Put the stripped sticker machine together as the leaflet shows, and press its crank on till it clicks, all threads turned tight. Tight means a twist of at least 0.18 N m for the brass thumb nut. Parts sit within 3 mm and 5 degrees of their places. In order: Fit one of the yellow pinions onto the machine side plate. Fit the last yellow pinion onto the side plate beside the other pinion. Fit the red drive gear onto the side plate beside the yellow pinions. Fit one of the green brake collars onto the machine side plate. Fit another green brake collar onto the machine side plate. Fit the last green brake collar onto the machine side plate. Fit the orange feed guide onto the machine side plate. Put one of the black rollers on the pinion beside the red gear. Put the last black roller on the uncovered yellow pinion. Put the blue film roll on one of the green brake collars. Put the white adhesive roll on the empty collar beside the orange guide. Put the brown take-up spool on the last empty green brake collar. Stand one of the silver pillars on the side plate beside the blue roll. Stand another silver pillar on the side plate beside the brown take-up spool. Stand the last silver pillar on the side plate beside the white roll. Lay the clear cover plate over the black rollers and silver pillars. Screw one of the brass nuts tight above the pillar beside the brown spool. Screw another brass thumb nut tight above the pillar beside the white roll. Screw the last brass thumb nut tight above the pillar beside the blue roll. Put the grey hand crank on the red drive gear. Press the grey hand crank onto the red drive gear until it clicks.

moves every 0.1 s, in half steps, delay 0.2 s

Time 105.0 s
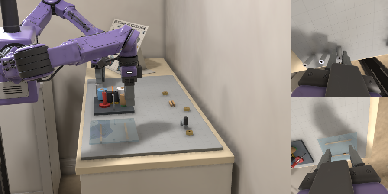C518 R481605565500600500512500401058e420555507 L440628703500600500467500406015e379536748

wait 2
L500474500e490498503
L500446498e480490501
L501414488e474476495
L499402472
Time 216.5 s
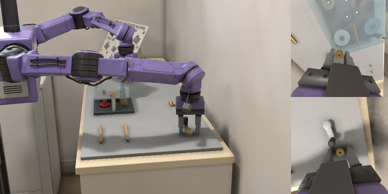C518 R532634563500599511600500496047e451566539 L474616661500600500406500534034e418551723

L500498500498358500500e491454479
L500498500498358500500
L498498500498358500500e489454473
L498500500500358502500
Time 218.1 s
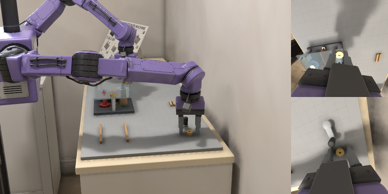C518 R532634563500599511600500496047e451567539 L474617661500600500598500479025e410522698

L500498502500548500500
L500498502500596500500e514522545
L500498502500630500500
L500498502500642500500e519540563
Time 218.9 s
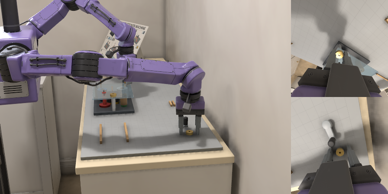C518 R532634563500599511600500496047e451566539 L474617661500600500540500408024e413527707

L500498500500644500500
L500498500500644500500
L500498500500644500500e512550533
L500498500498644500500
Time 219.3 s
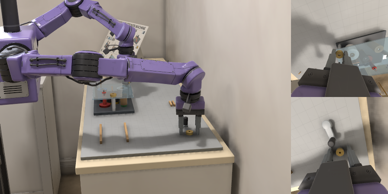C518 R533634563500599511600500496047e451566539 L474617661500600500456500410024e415536715

L500498500498646500500e510554531
L500498502498646500500
L500498502500646500500e509552521
L500498502500644500500
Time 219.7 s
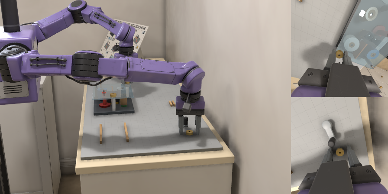C518 R533634563500599511600500496047e451566539 L474617661500600500403500474024e417544721

L498498502500644500500e507552516
L498498502500644500500
L498498502500646500500e505550512
L498498502500646500500
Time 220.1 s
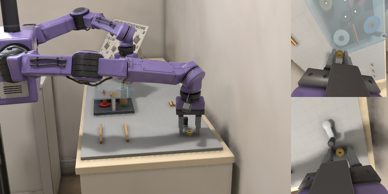C518 R533634563500599511600500496047e451566539 L474617661500600500418500557024e418553724

L498498502500646500500e506552506
L498498502500636500500
L498498502500598500500
hold
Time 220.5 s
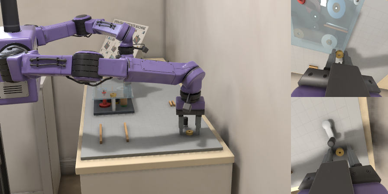C518 R533635563500599511600500496047e451566539 L474617661500600500489500599024e420561725

L498500502500516500500
hold
hold
hold
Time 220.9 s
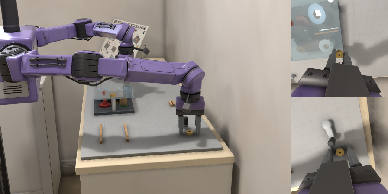C518 R532634563500599511600500496047e451566539 L474616661500600500521500598024e420565725

hold
R500498502
hold
R500498504
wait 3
L498500502500520500500
L498500502500536500500
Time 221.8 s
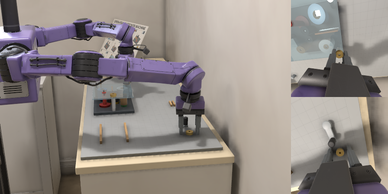C518 R532634563500599511600500496047e451566539 L474616661500600500522500598024e420565725

L498500502500536500500
hold
hold
hold
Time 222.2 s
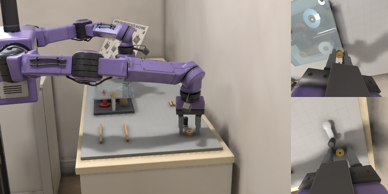C518 R533634563500599511600500496047e451566539 L474616661500600500536500593024e420566726

R500498500498500500469 L498500502500502500512
hold
hold
L498500500
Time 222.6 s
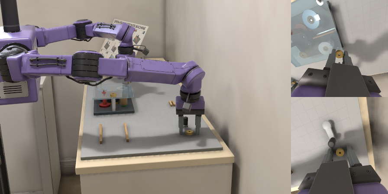C518 R533634563500599511600500496032e451566539 L474616661500600500538500593036e420566726

hold
hold
hold
hold
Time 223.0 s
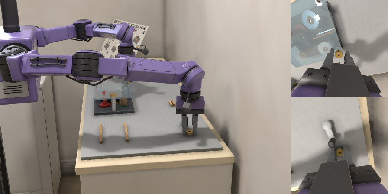C518 R533634563500599510600500496025e451566539 L474616661500600500538500592036e420566726

R498500500
R498500498
hold
hold
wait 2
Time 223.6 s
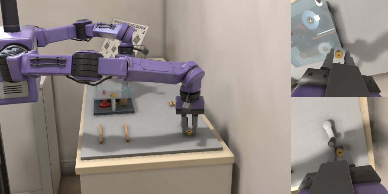C518 R532634563500599510600500496025e451566539 L474616661500600500538500592036e420566726

R500470502 L498472506e498490502
R496438506500498500500 L495448516500496500500e491476510
R483406517500496500500 L489438550500474500500e474464533
R464396534500490500500 L481452585500450500503e455464558
R434412567500472500500 L478472621500428502500e436470577
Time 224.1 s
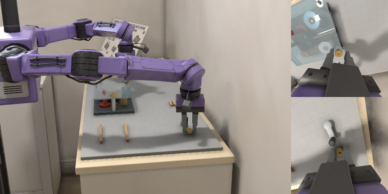C518 R533631563501599510600500496025e451565539 L474613662500600500538500593036e419565726

R409434597500452500500 L475486639500420502500e426480582
R388464618500440502500 L472492647500416502500e418484580
R379480626502438502500 L472494647500416500500e412490575
R375490628502440502500 L472496643502418500500e414496566
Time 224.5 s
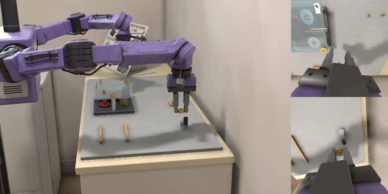C518 R523615572500600510600499509025e447556533 L470607679500600499504501600039e410559737

R375494628502440502500 L473496635502422502500
R375494628500440502500 L478498609502438502500
R375494630500438502500e514486531 L486498577500456502500
R375494630500440502500e520486543 L494500542500476500500
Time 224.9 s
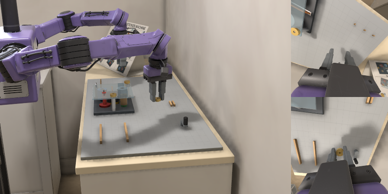C518 R505612591497599510592499540025e444553530 L466606701501600500461501592039e395558749

R375494628500440502500e525488555
R377494628502440502500e526482567
R375494628502440502500e530486582
R375494630502440502500e529486594
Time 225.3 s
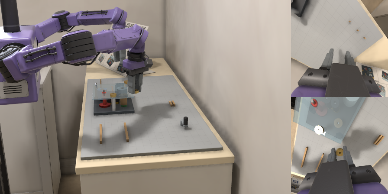C518 R481611615493600507569500572025e447550537 L464606714500600499439501579039e389558752

R375494630500440500500e526488606
R377494628500440500500e522490619
R381496624502442500500
R398502605502450502500 L498498500
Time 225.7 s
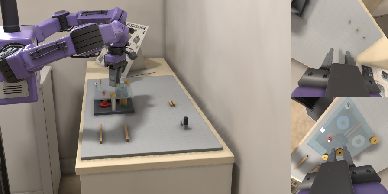C518 R460610636491600504540500592025e451547552 L464605714500600500439500579039e389558752

R422508582502462502500
R453508548502478502500
R479506521
hold
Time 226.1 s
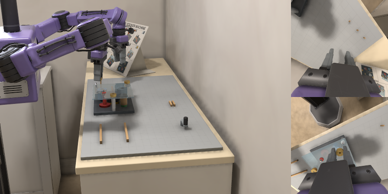C518 R442610655490599500510501600025e453546571 L463605714500600500439500579039e389558752

R500500500
hold
hold
hold
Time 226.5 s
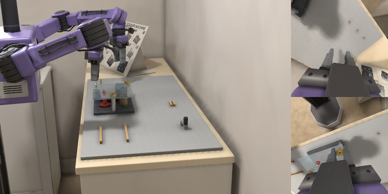C518 R439611657489599501506500600025e453547574 L463605714500600500439500579039e389558752

hold
hold
R500506498
R500514498 L500500500
R500520498
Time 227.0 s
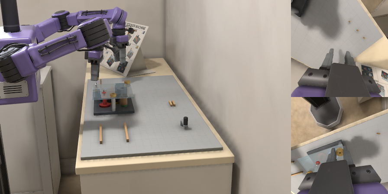C518 R439611657489599501506500600025e453546574 L463605714500600500439500579039e389558752

R500520500
R500514500
hold
R500502500
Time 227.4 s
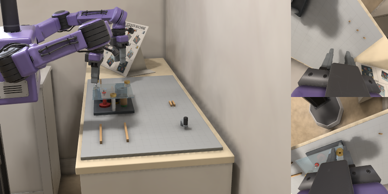C518 R439614657489599501506500600025e453548574 L463605714500600500439500579039e389558752

hold
hold
R500502500e502508500
R500504500
R500506498
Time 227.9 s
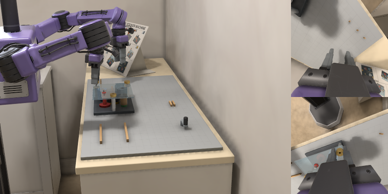C518 R439614657489599501506500600025e453548574 L463605714500600500439500579039e389558752

R500506498
hold
R500504500500508500500
R500504500500546500500
R500504502500590498500e488464491
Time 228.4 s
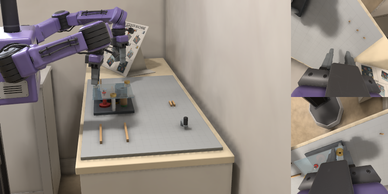C518 R439615657489599501506500600025e454549574 L463605714500600500439500579039e389558752

R502504502500624500500
R502504502500636500500e476442495
R502504502500640500500
R502504500498640500500e464432508
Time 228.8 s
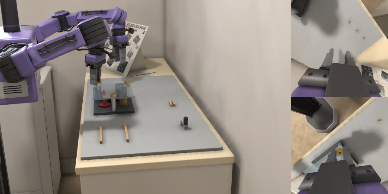C518 R440615658491599505545499589025e452544573 L463605714500600500439500579039e389558752

R504504500498640502500
R504502498500640502500
R502502498500640502500e440426533
R502502498500640500500
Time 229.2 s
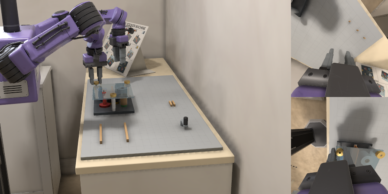C518 R440615658498599510596499528025e446533573 L463605714500600500439500579039e389558752

R502502496498640500500e429436548
R502502496500640500500
R500502494500640502500
R500502494500640500500e419456560
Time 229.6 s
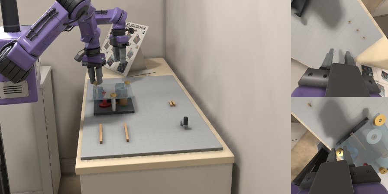C518 R441615658506599509586500449025e435520579 L464605714500600500439500579039e389558752

R498502494500640500500
R498502494500640500500e437480553
R496502494500640500500e464494538
R496502496500632500500e493504524
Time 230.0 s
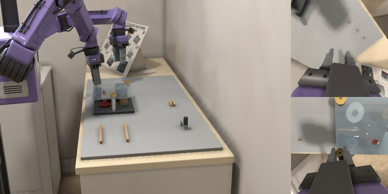C518 R442615657510599502521500402025e422512589 L464605714500600500439500579039e389558752

R496502498500594500500
hold
Re504502500
hold
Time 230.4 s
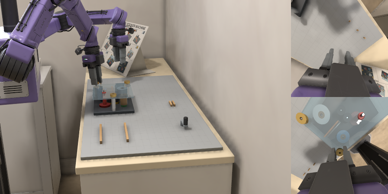C518 R441615657509599494447500415025e417512594 L464605714500600500439500579039e389558752

hold
hold
R498502500500500500510
hold
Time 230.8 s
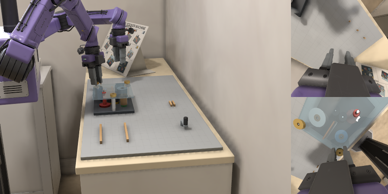C518 R441615657509599494442500419025e418512594 L463605714500600500439500579039e389558752

hold
hold
R500500500502492502500
R498500502504452506500
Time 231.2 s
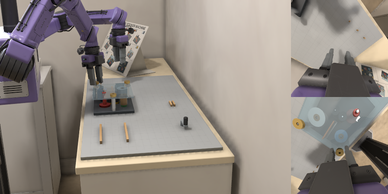C518 R441615657509599494442500419035e418512594 L463605714500600500439500579039e389558752

R498502502503408512500e565524453
R496504502503372514500
R498506500501360516500e595556443
R498504500499358512500
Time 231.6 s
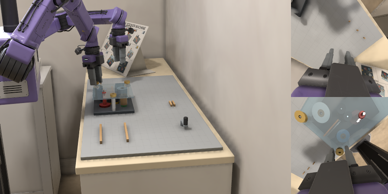C518 R441615657507600497462500408035e422513591 L463605714500600500439500579039e389558752

R500502500500358506500e574562460
R500500500500358502500
R498500500500358500500e556560471
R498500500500358500500
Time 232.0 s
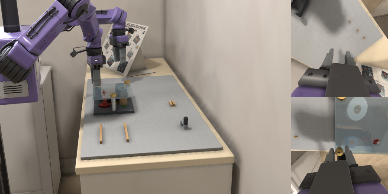C518 R441616657500600500543500410035e437523583 L464605714500600500439500579039e389558752

R500502500500358500500e545564478
R502502500500358500500
R500500500500358500500e537566484
R500500500500358498500
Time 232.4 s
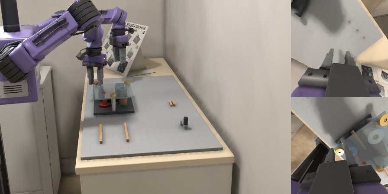C518 R440616657500600500593500462035e446533578 L463605714500600500439500579039e389558753

R498500500500358498500e531566490
R500500500500358498500
R500500500498358500500e524568491
R500500500498358500500
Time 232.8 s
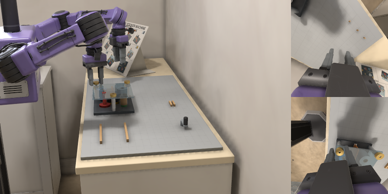C518 R440616657500600500584500554035e451544575 L463605714500600500439500579039e389558752

R500500500498358500500e518568495
R500500500500356500500
R500500500500356500500e512566499
R500502500500358500500
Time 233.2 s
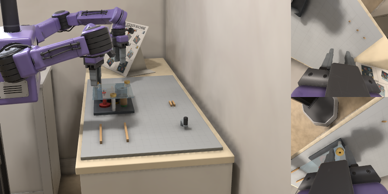C518 R440616657500600500516500599035e455555575 L463605714500600500439500579039e389558752

R498500500500366500479e506560502
R500500500500406500500
R500500500500450500500
R500500498
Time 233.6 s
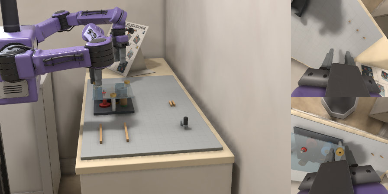C518 R441616657500600500437500577026e457565575 L463605714500600500439500579039e389558752

R500500498500506500500
R500500498500548500500
R500500498500594500500e496458498
R500500498500628500500
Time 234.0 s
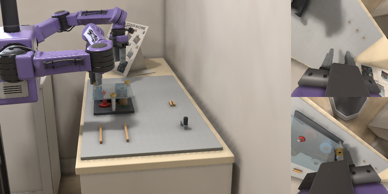C518 R440616657500600500422500562024e457568575 L463605714500600500439500579039e389558752

R500500498500640500500e492442498
R500500498500644500500
R500500498500644500500e488440501
R500500498500644500500
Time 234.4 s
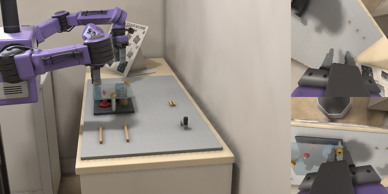C518 R440616657500600500473500596024e456560575 L463605714500600500439500579039e389559752

R500500498500644500500e482438505
R500500498500644500500
R500500498500644500500e476438509
R500500498500644500500
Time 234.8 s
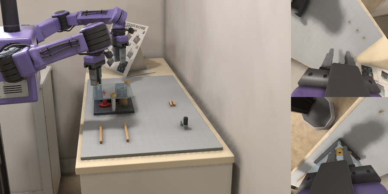C518 R440616657500600500554500584024e454549575 L463605714500600500439500579039e389558752

R500500498498644500500e467438514
R500500498498644500500
R500500498498642500500e461440518
R500500498500642500500
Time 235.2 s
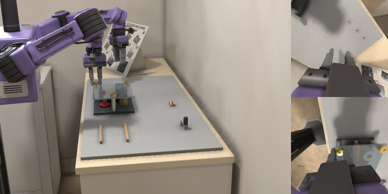C518 R440616657500600501597500525024e449538577 L463605714500600500439500579039e389558752

R500500498500642500500e455442522
R500500498500644500500
R498500498500644500500e446446527
R498500498500642500500
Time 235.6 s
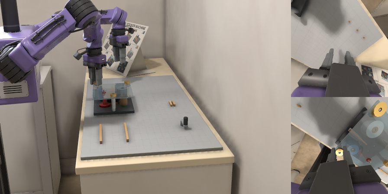C518 R441616657500600500576500435024e441528580 L463605714500600500439500579039e389558752

R498500498500642500500e438454533
R498500498500642500500
R500500498500636500500e436462537
R500498498500596500500
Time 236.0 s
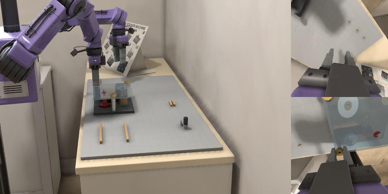C518 R441616657500600500502500400024e432519585 L464605714500600500439500579039e389558752

hold
hold
hold
hold
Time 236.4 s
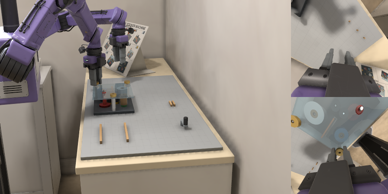C518 R441616657500600500444500417024e423514590 L463605714500600500439500579039e389558752

R500498498498500500510
hold
hold
hold
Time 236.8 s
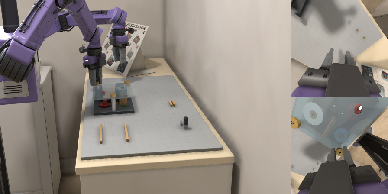C518 R441616657500600500442500419035e423514590 L463605714500600500439500579039e389558752

R498500500500492500500
R498500500500452500500
R498500500500406500500e548526470
R500500500500372500500
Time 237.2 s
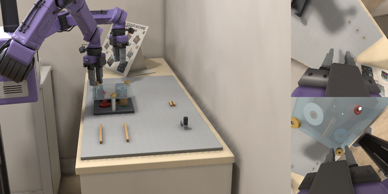C518 R440616657500600500444500417034e423514590 L463605714500600500439500579039e389558752

R502502500500360500500
R502500500500358500500e564548463
R500500500500358500500
R500500500500358500500e560558467
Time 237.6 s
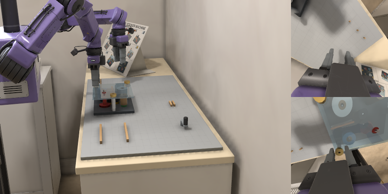C518 R441616657500600500512500401034e431519585 L464605714500600500439500579039e389558752

R500500498500358500500
R500500500500358500500e549562475
R500500500500358500500
R500500500500358500500e543566482
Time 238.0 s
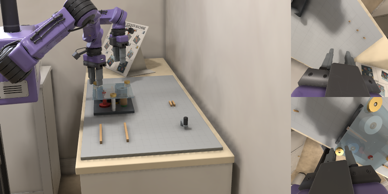C518 R440616657500600500583500444034e442528580 L463605714500600500439500579039e389558752

R500500500500358500500
R500502500500358500500e533564488
R500502500500358500500e529566490
R500500500500358500500
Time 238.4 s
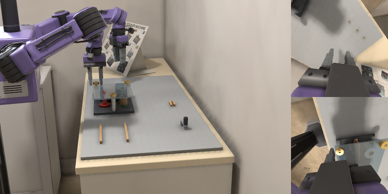C518 R440616657500600500597500525034e449539576 L463605714500600500439500579039e389558752

R500500500500358500500e522566493
R500500500500358498500
R498500500500358498500e518568497
R500500500500356498500
